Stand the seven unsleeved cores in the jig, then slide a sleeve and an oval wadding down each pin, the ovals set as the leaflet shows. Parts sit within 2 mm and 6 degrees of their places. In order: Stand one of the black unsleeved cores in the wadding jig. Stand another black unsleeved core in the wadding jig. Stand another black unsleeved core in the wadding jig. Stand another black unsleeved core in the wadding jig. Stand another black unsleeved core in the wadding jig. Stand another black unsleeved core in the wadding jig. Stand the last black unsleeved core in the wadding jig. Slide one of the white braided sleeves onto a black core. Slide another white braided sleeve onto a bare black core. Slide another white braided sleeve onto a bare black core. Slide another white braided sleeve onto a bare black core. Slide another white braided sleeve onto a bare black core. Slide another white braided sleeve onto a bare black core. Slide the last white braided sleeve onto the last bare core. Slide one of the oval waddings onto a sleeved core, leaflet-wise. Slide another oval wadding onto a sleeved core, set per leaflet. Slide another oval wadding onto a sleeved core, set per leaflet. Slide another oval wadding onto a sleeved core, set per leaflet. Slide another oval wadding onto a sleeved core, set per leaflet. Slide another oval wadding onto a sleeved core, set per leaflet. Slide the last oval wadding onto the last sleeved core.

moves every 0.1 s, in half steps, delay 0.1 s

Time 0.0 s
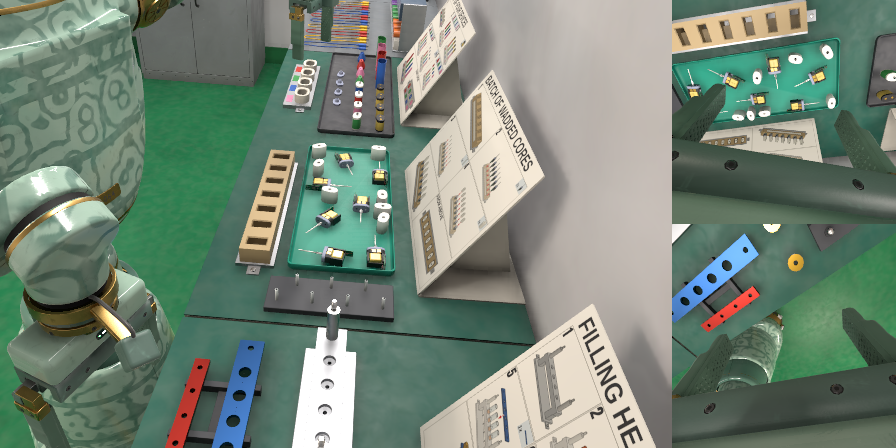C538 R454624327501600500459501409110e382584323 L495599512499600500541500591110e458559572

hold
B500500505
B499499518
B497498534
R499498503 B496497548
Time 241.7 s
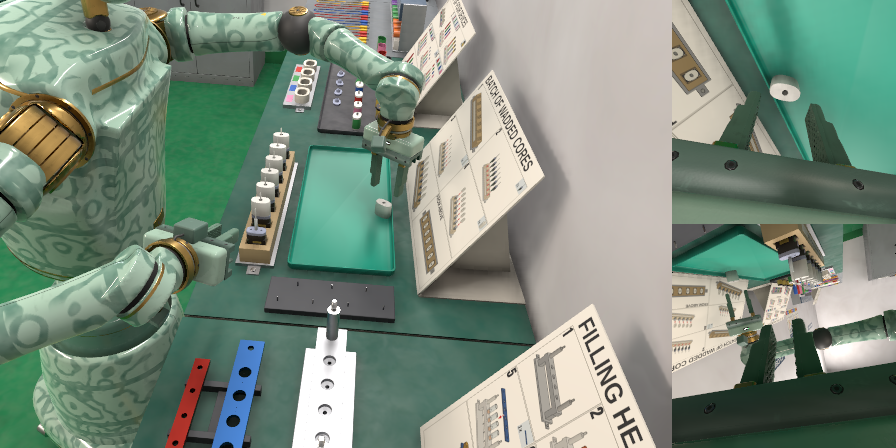C538 R468634409531533589406500533018e383626338 L537659482500600500421500561046e487598534

hold
hold
hold
L498506501500502500500
L496516500500504500497
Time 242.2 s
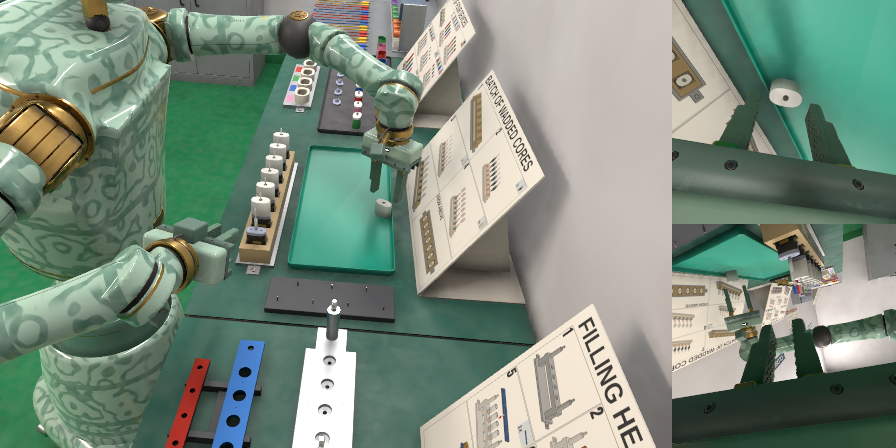C538 R468633409531533589406500533018e383626338 L537662482500600500421500561046e487599534

L496526500500504500500
L498532501500504500497
L498528501
L500520500500500500497
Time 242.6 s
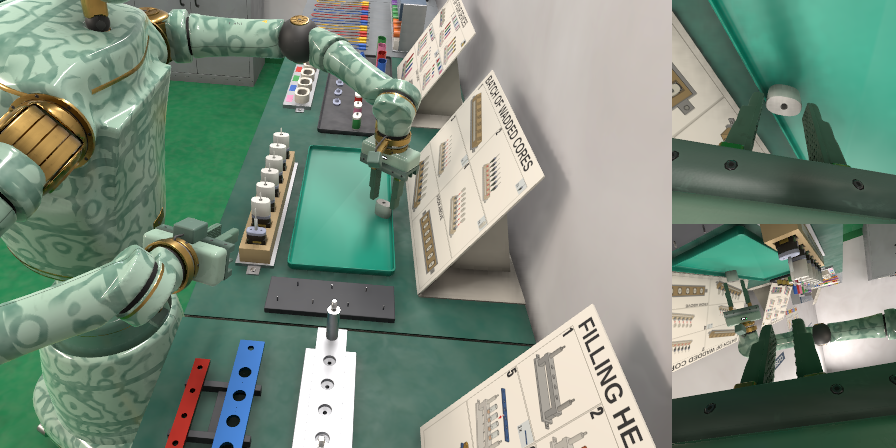C538 R468633409531533589406500533018e383626338 L536667482500600500423500564040e487602534

L498510501500498500500
L497502499500498500497
L500498500500496500500
L500498500
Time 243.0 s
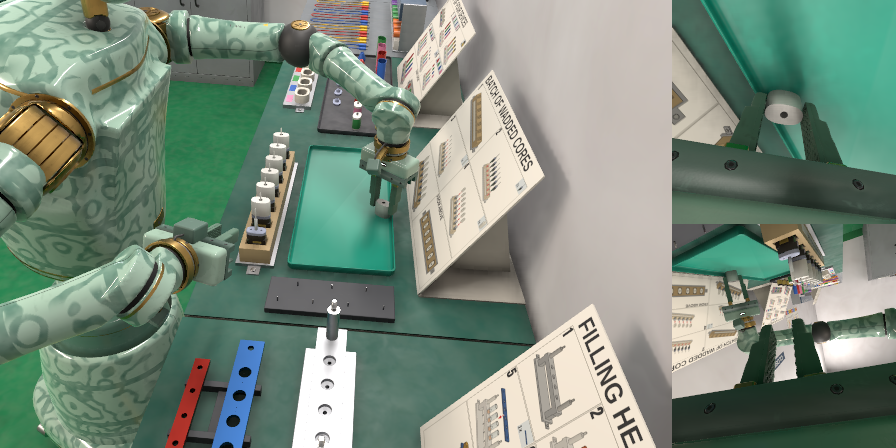C538 R468633409531533589406500533018e383626338 L536670482500600500422500563035e487604534

hold
hold
L498486501
L498468501e498490505
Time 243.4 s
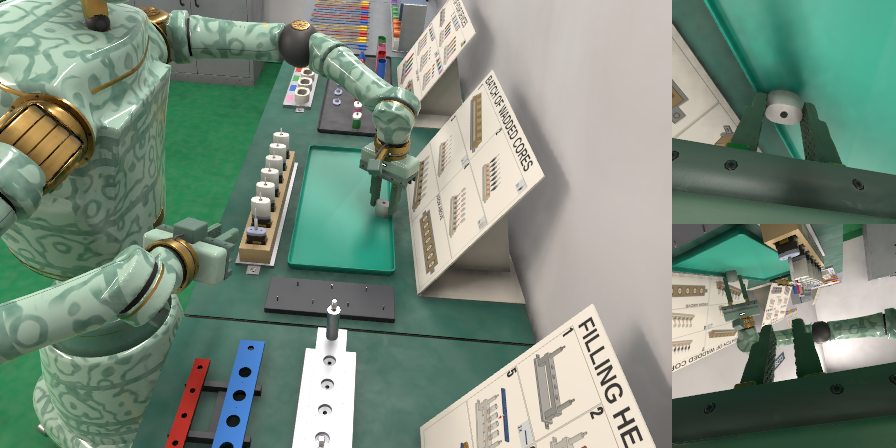C538 R468633409531533589406500533018e383626338 L536670482500600500421500562034e487604533

L498442501
L495422498500498500500
L484410493502496499500
L472406483502492499500
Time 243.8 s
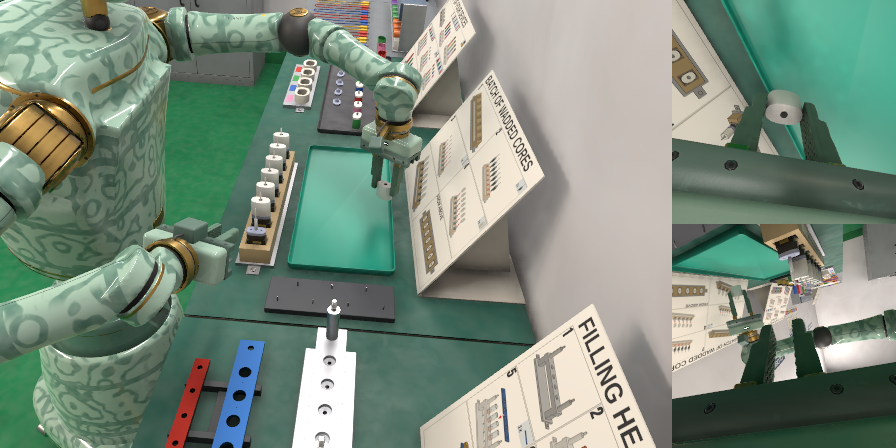C538 R468633409531533589406500533018e383626338 L535656481500600500421500561034e487598534

L452418472500486500500
L433436462500482500500
L419460453501478502500
L412480448501476502500
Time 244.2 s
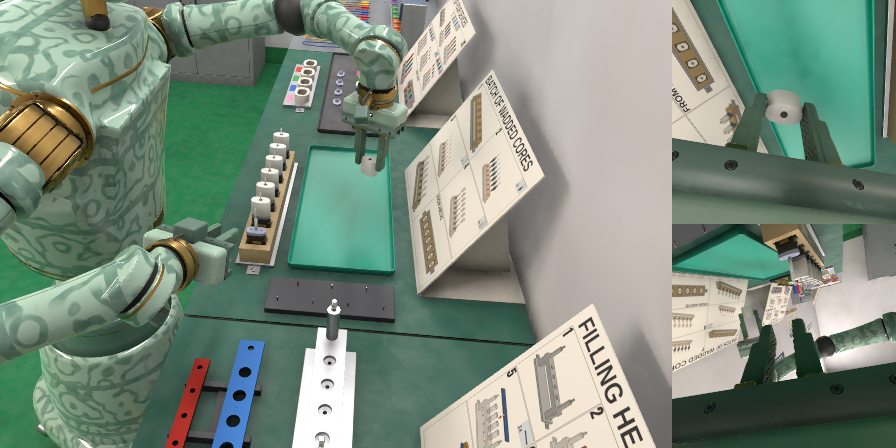C538 R468633409531533589406500533018e383626338 L524640474501600500414501552034e485587535

L408492446500474500500
L410498445498474501500
L409502447498474501500
L408502446498474501500e503514464
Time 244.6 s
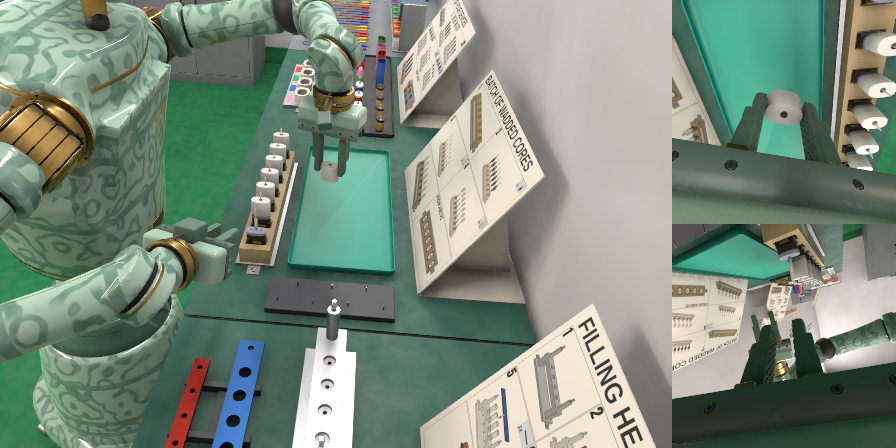C538 R468633409531533589406500533018e383626338 L505638462501600500406501534034e485586532

L408500446498474501500e502516458
L411500446499476503500e499512448
L415500449501476502500e496510447
L424500453500478500500
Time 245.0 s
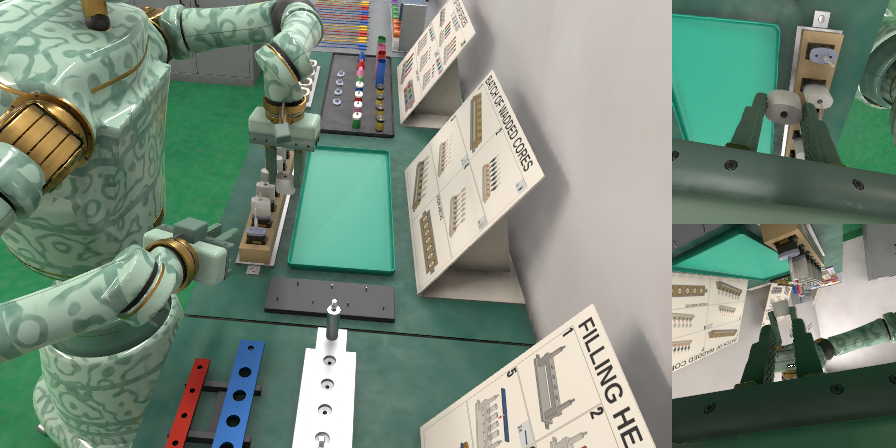C538 R468633409531533589406500533018e383626338 L485638450500600500401500516034e485588523

L445500467498484501500
L466500480498490501500
L484500493
L495498498
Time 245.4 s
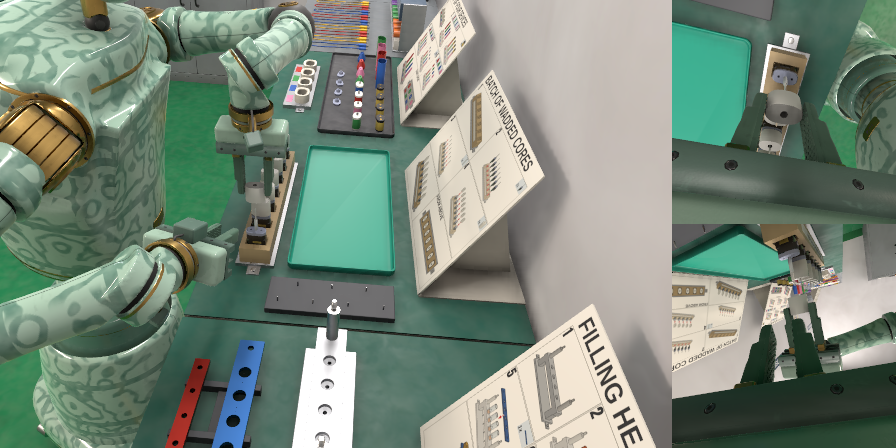C538 R468633409531533589406500533018e383626338 L475638443500600500400500505034e484589514

hold
hold
L500510500500502500500
L503522501500504500500
L503536501
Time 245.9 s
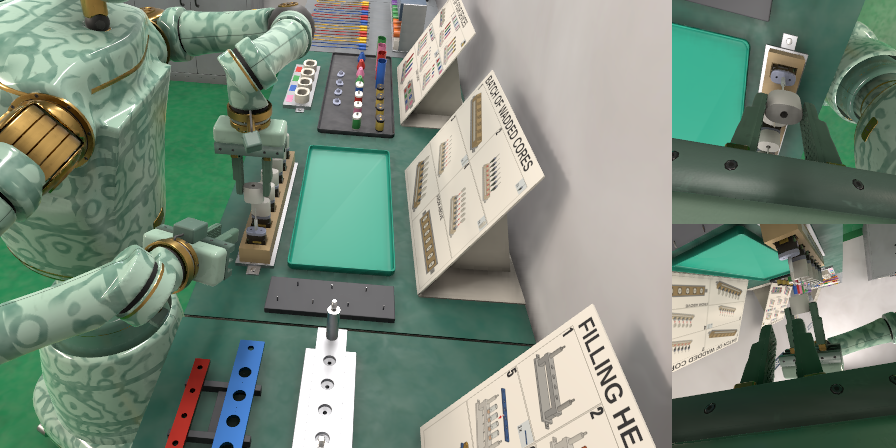C538 R468633409531533589406500533018e383626338 L475639443500600500400500505034e484590514

L500546500500502500500
L498550501
L498548501
L500538500
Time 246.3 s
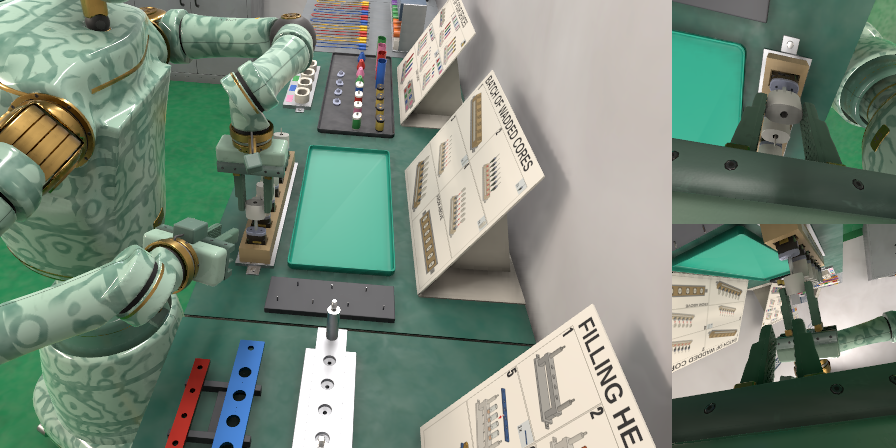C538 R468633409531533589406500533018e383626338 L475649443500600500400500507034e485596514

L500528500
L498514501
hold
hold
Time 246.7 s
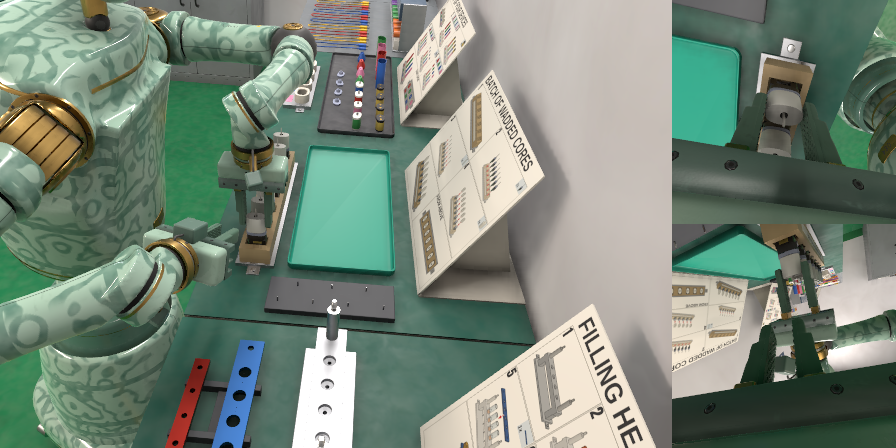C538 R468633409531533589406500533018e383626338 L475655443500600500400500507034e485599514

hold
hold
L500498500498500501512
hold
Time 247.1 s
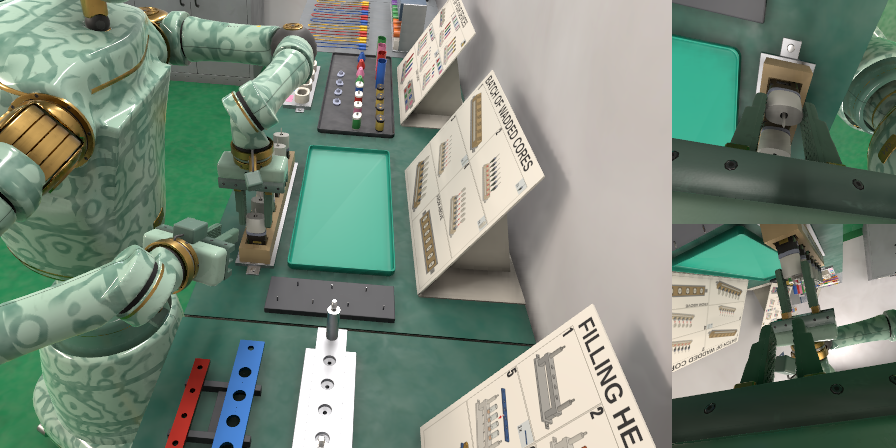C538 R468633409531533589406500533018e383626338 L475655443500600500400500507034e485599514

L500496500500500500500
L500494500
L498482501
L498466501
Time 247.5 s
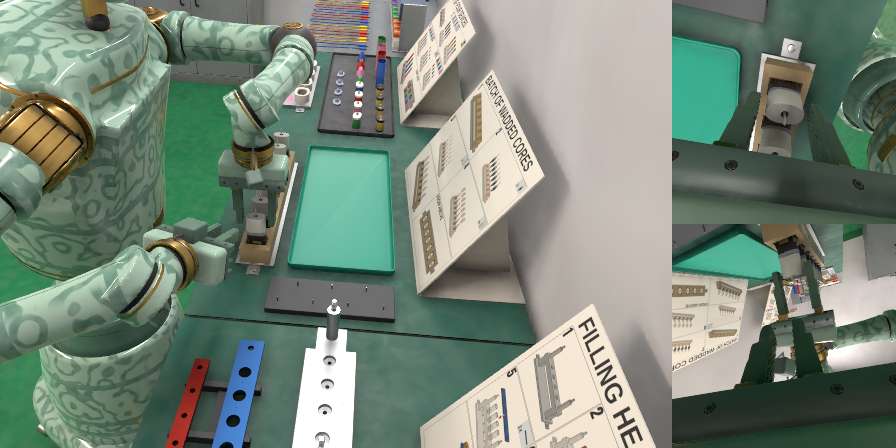C538 R468633409531533589406500533018e383626338 L475654443500600500400500507046e485599515

L498438501e497468499
L500414504
L505402518
L513400532
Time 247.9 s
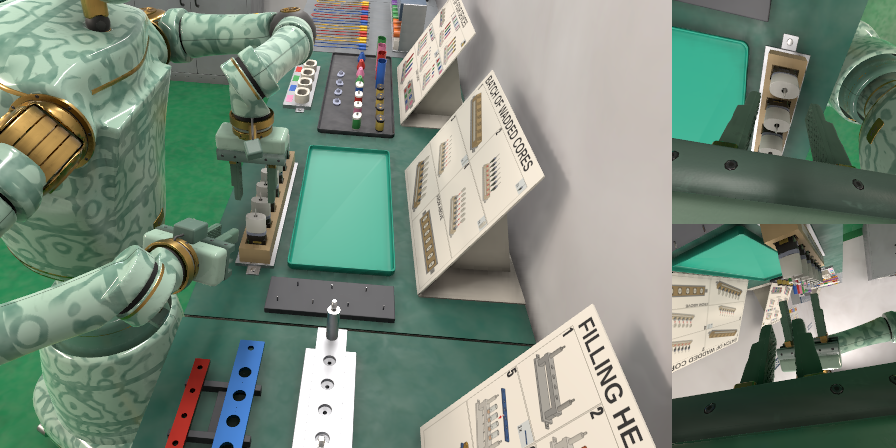C538 R468633409531533589406500533018e383627338 L475639444500600499400500507046e485592515

L521414555
L530432575
L537456592502500499500
L542478600e497494593
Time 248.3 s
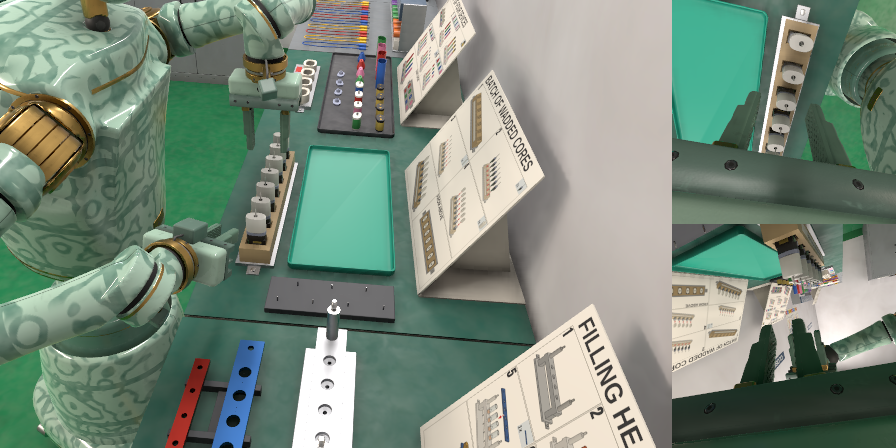C538 R468633409531533589406500533018e383627338 L481622457500600499400500507046e483579526

L544492604e492502598
L544500604
L541502599
L536500590
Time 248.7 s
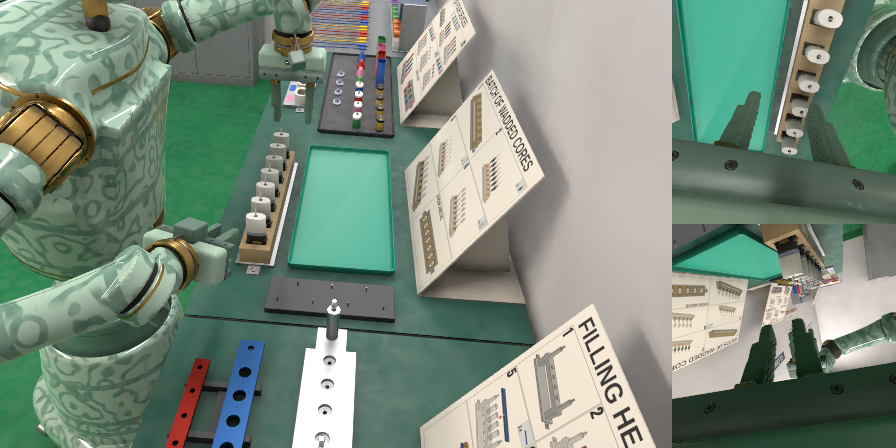C538 R468633409531533589406500533018e383627338 L490620479500600499400500507046e481579547

L526500568
L517502543
L508502518
hold
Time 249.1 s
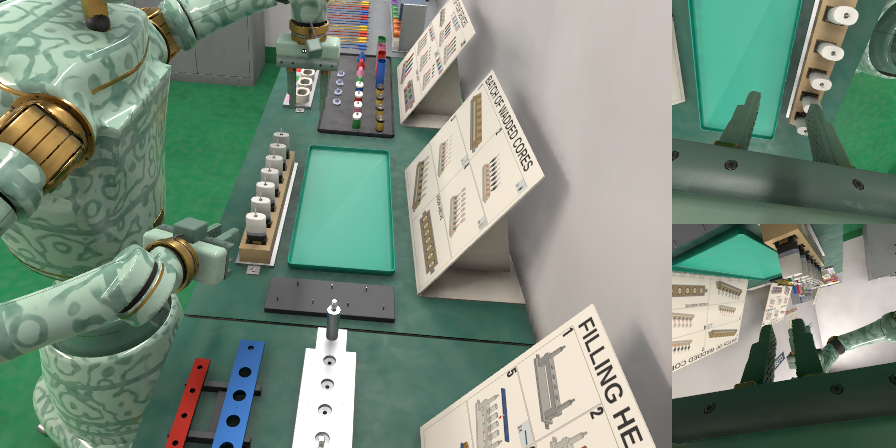C538 R468633409531533589406500533018e383627338 L495620492500600499400500507046e477579560

L498500501
hold
hold
L500500500
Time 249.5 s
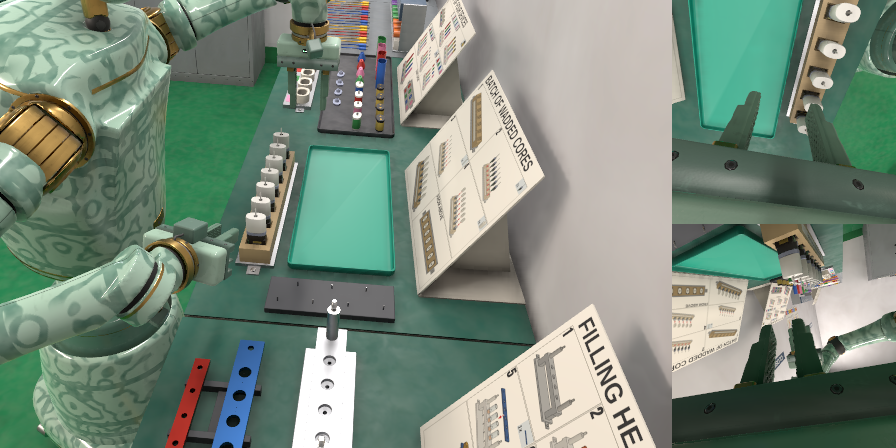C538 R468633409531533589406500533018e383627338 L495620492500600499400500507046e477579561

hold
hold
hold
hold
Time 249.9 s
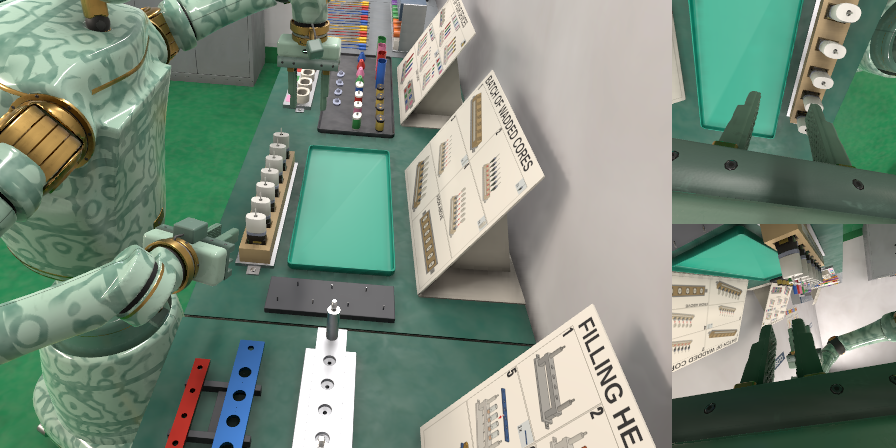C538 R468633409531533589406500533018e383627338 L495620492500600500400500507046e477579561

done
